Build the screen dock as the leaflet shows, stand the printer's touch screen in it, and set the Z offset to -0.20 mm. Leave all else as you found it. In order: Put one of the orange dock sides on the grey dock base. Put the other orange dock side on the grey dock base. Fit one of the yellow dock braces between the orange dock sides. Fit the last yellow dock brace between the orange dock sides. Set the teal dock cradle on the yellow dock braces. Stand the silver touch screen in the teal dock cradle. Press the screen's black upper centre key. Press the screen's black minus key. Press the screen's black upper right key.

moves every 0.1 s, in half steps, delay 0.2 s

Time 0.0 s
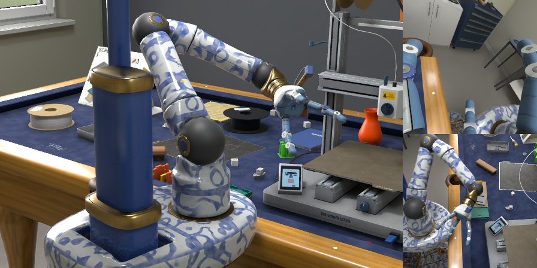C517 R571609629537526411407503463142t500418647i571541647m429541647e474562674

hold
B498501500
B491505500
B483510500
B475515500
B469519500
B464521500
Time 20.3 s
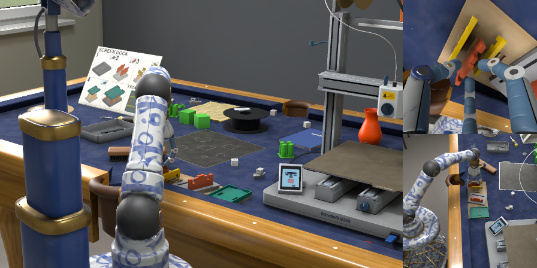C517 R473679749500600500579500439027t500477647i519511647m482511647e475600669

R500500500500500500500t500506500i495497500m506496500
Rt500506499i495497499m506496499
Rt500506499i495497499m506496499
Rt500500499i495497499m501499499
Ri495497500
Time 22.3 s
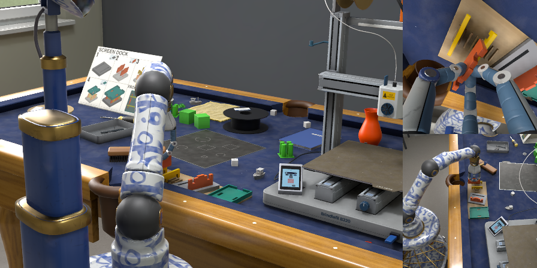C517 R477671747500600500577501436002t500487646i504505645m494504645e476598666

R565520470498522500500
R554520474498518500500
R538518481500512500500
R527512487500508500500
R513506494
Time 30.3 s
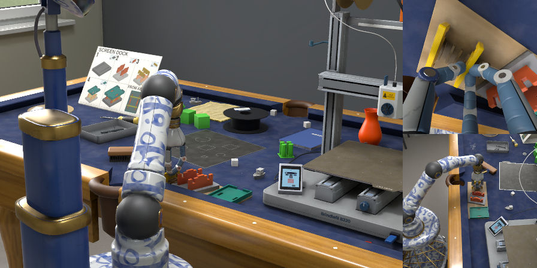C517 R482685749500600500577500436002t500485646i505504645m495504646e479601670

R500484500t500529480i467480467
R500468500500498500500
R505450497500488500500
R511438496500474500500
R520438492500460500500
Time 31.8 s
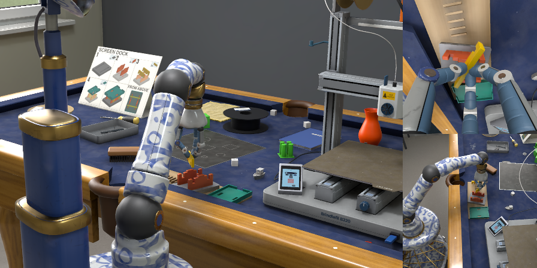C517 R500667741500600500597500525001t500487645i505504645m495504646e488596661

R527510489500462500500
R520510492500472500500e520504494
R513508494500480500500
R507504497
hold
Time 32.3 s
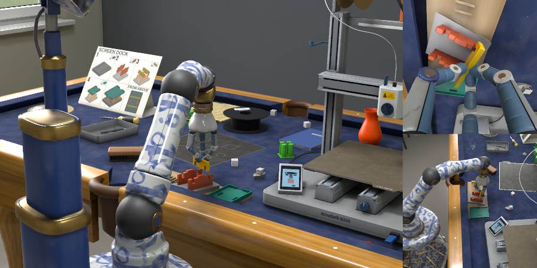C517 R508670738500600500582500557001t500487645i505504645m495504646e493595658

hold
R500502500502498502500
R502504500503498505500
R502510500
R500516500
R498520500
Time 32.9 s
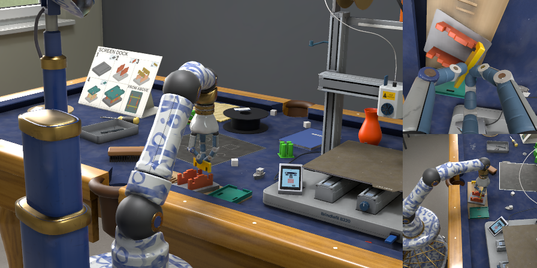C517 R508670738499600501580500560001t500487645i505504645m495504646e494595658

R500518500
R500514500
R500514500
R500516500
R500514498
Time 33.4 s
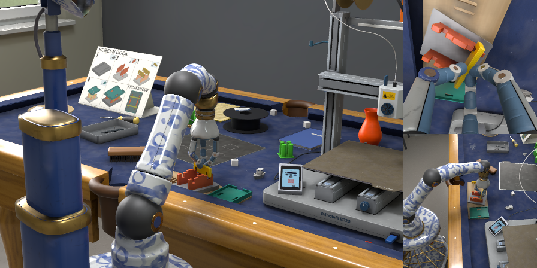C517 R508674738498600502580500560001t500487645i505504645m495504646e495596658

R500510498
hold
hold
R500508500
R500510500
R500512500
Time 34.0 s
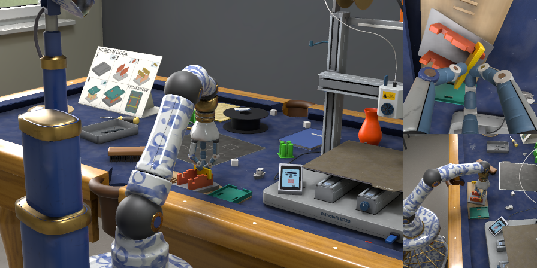C517 R508676738498600502580500560001t500487645i505504645m495504646e495596658

hold
R500510500
hold
R500508500
hold
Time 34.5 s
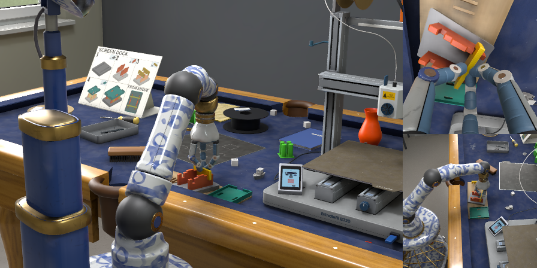C517 R508677738498600502580500560001t500487645i505504645m495504646e495596658

hold
hold
R500498500t500515492i481488486m519488485
R500496500t500501500i499500500m501500500
Rt500499500i501500500m499500500
Rt500499500i501501500m499500500
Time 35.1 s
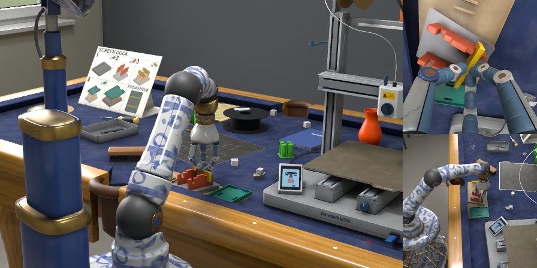C517 R508678738498600501580500560002t500487645i505504645m495505646e495597659

Rt500499499i501500499m499500499
R500496500t500498499i502501499m499500499
R500490500t500491499i511505500m489505499
R498484498t500487501i514506501m487507500
R496484497498500500500t500491501m487506500
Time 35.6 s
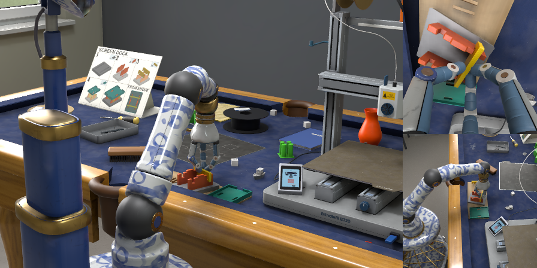C517 R508677738498600501580500560008t500483645i507506645m492506646e495596658

R495486495t500497501m492504501
R489490492498500498500t500502501i504502501
R484492487498500498500
R486498489t500501500
R491504494
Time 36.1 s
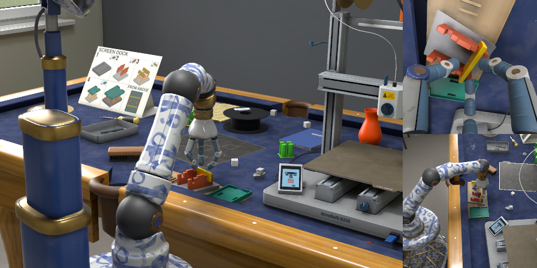C517 R507674736499600500580500560034t500474647i521512646m478513647e494595657

R496508497
R498514500
R500520500
R502522500
R502522500
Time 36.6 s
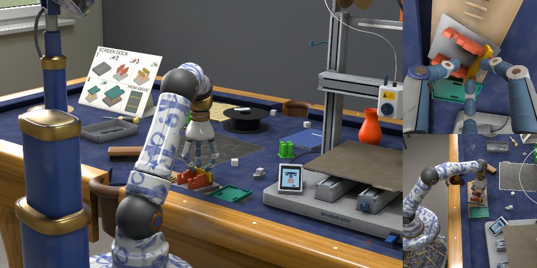C517 R505676735500600500580500560034t500475646i521513646m478513646e492594656

R502520500
R502520500
hold
Ri502502502
Ri502503502m499503502
hold
Ri502504503m499503503
R500516500i503504503
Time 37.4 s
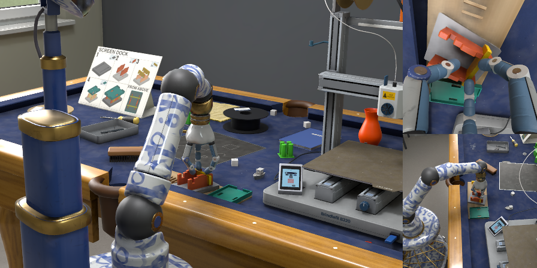C517 R505678735500600501580499560033t500475646i521511645m478511645e493594657

R498502498m499504503
R494486497498502502500i503504503
R493472503498506502500m498503502
R490466508500510500500i501500500m499500500
R476480520500524500500i499498499m500498499
R458492529500540500500i498498498
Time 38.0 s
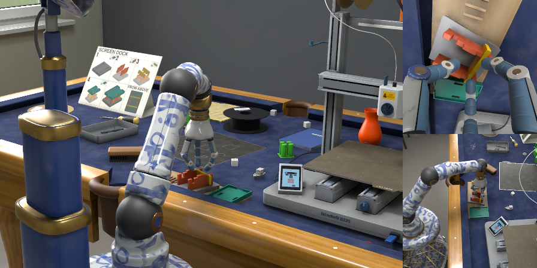C517 R504674735500600500582500557038t500475646i524515648m478515648e492594656

R446500539498552500500
R439500541500558500500
R439502543500560500500
R439502543500560498500
R437502545500562498500
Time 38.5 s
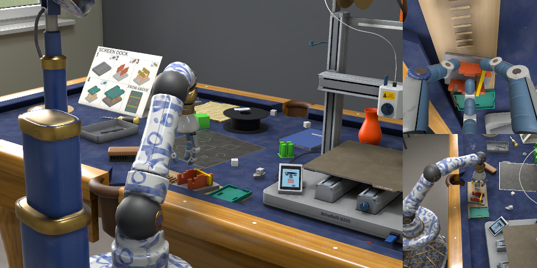C517 R492672744499600500598501519035t500475646i522513646m478513647e487597663

R437502545502562498500
R441506542502560500500
R448512537500558500500
R463522525500552500500
R479532514502544498500
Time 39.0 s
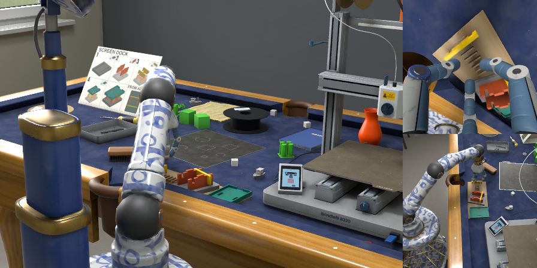C517 R475673755499600500594500465035t500475646i522513646m478513647e478604673

R493532505502532500500
R498524502500522500500
R500514500
hold
hold
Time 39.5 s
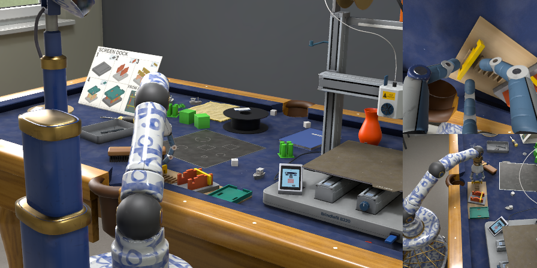C517 R471680758500600500578500437035t500475646i522513646m478513647e474608677

hold
R502510498500502500500t500505500i496498500m505497499
R503518496
R502522498502502500500i496498500m505497499
R502518498t500505500i496498500m504498500
R500510500t500505500i496498500m504498500
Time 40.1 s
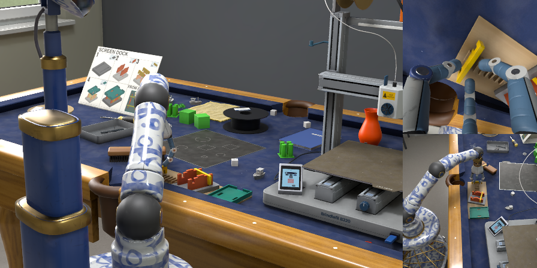C517 R471682758500600500577500436029t500478646i520512646m481511647e474609677

R500504500i496497500m504498500
R500500500t500505500i496497500m504498500
Rt500505500i496497500m504498500
Rt500505500i496498500m504498500
Rt500499500i498499500m504497500
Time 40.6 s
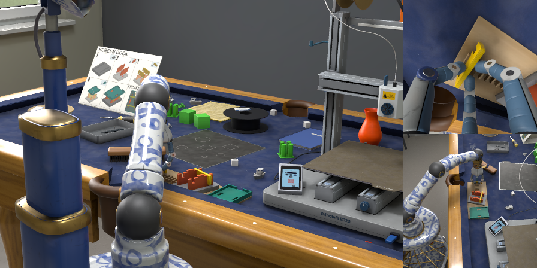C517 R472685758500600501577501436016t500484646i514508646m486508646e474608677

Ri500500499m505497500
Rt500499499m505496499
Rt500502499i499499499m502498499
Rt500515493i484490491m514491490
Rt500526485i471483479m527484477
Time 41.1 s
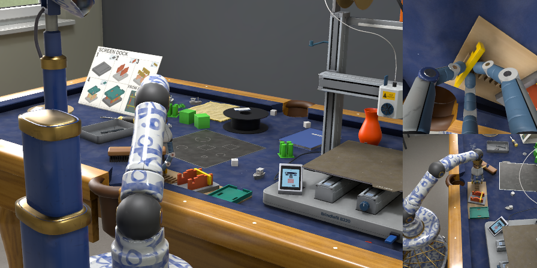C517 R472685758500600501577501436012t500484647i512508646m490506647e474608677

Rt500532478i466479468m534479466
Rt500530479i470481471
R500496500
R500484500
R500468500500498500500
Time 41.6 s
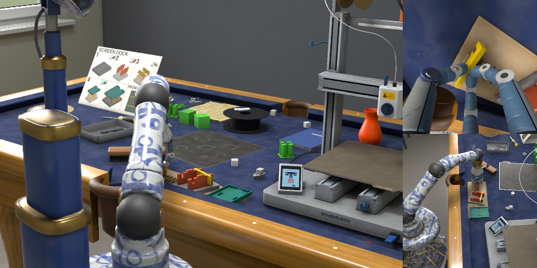C517 R472685758500600501577501436002t500489645i505506643m495506645e474608677

R505450495500488500500
R510440488500474500500
R519438477500460500500
R526446470498450500500
R534464462498446500500
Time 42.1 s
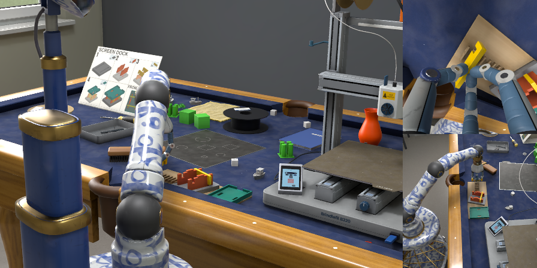C517 R473675757500600501582501443002t500489645i505506643m495506645e474606675

R541484457500444500500
R541494453500444502500
R542498451500444502500e533470457
R543500453498444500500
R543500453500444500500
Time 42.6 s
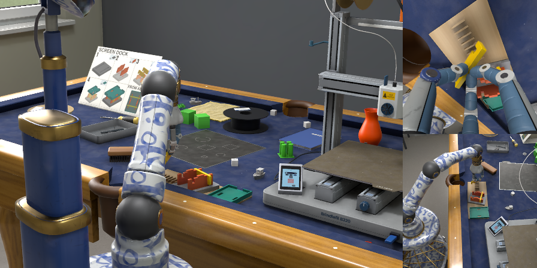C517 R482667747500600501599500489002t500489645i505506643m495506645e480597665

R541502455500446502500
R539502454498448502500
R534506462498454500500
R526510470500462500500
R518510479500472500500
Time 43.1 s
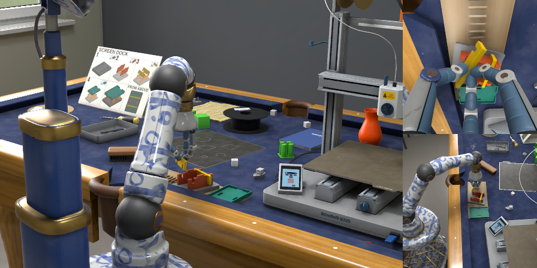C517 R493668735499600500592500538002t500489645i505506643m495506645e486591654

R513508486500480500500
R507504493498490500500
hold
hold
hold
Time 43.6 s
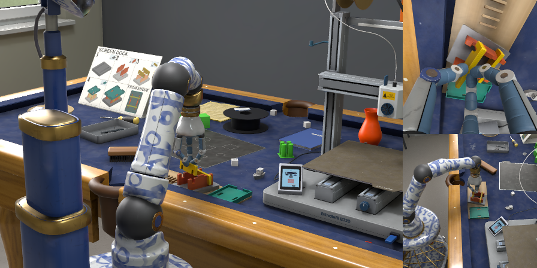C517 R498670730500600500581500559002t500489645i505506643m495506645e488589650

R495504495506500491500
R491510492511500484500
R493514495509500485500
R498518500
R500520502
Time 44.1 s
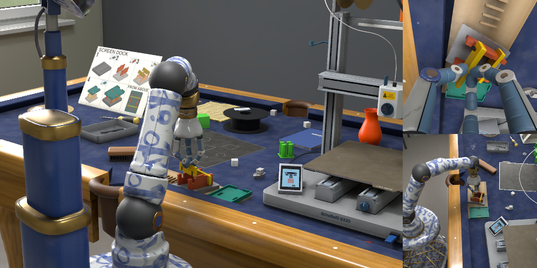C517 R497671729506600504581493559002t500489645i505506643m495506645e485588648

R500518500
R500516500
R500516500
R500516498500500500500
R500514500
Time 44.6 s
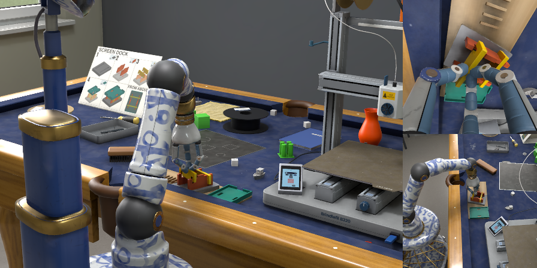C517 R497675729508600505581490558001t500489645i505506643m495506645e485588648

hold
hold
hold
R500502502
R500494500498500498500
R498494500494500489500
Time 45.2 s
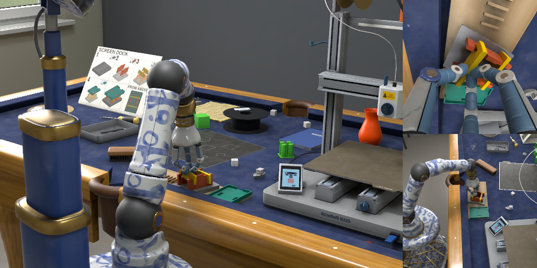C517 R497676729508599506581490558001t500489645i504506643m495506645e485588648

R498496498489498482500
R500502498490500486500
R502506498
R502510498
R502510500
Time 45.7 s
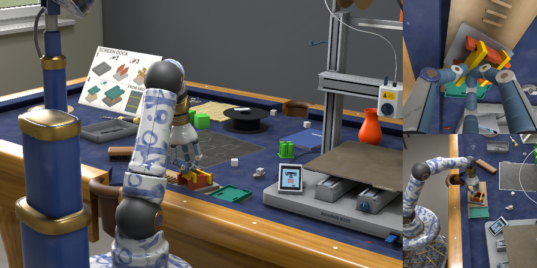C517 R497676728517599501579486559001t500489645i504506643m495506645e483588651

R502510498
hold
hold
hold
R502504498
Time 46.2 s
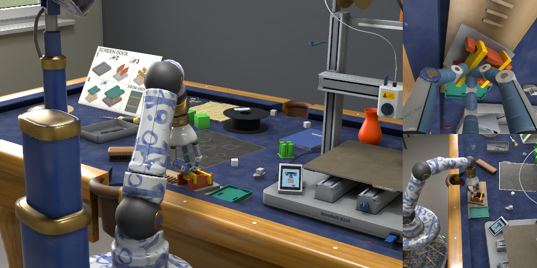C517 R497677729517598500579486559001t500489645i504506643m495506645e483589651

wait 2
R502506498
R502508498
R502510498
R502512498
hold
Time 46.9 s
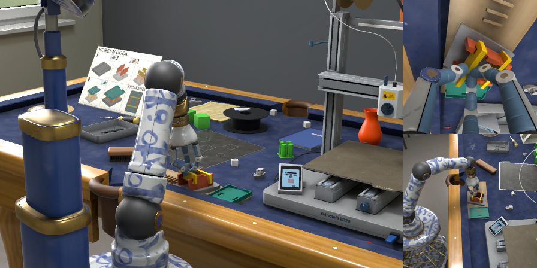C517 R497677728517598500579486559001t500489645i504506643m495506645e483589651

hold
R500508502
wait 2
R500504500t500515492i484489488m518488487
R500500500t500499500i499500500m501500500
Ri501500500m499500500
Rt500499500i501500500m499500500
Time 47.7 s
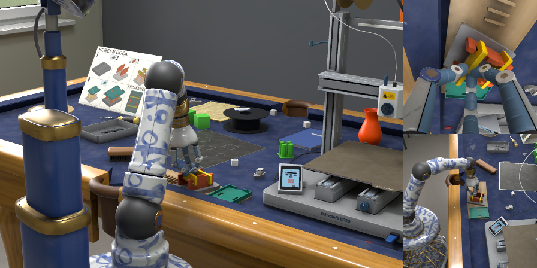C517 R497677728517598500579486559002t500489645i504506643m494506645e483589651

R500500500t500499499i502500499m499500499
R500498500t500498499i502501499m499501499
R500492500t500490500i511504501m490504500
R500484498502500502500t500487501i517506503m488505501
R500480498502500511500t500490501i514505503m488504501
R498482498501498518500t500496501i508503502
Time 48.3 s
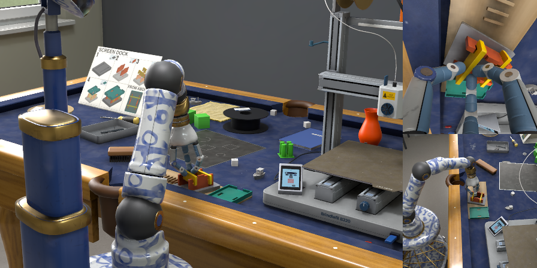C517 R497676728517599500579486559016t500481645i511509644m488509645e483588651

R493486495500498522500
R488490490500498522500i501500501
R488496490499500516500
R493502493m499500500
R496510497
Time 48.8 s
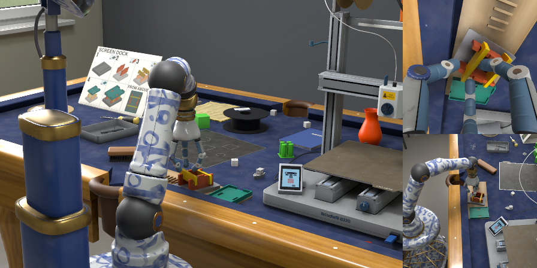C517 R495672726501600501580499560034t500474646i522513646m479512646e485588648

R498514500
R500522500
R502528500
R502534500
R502534500i507502504
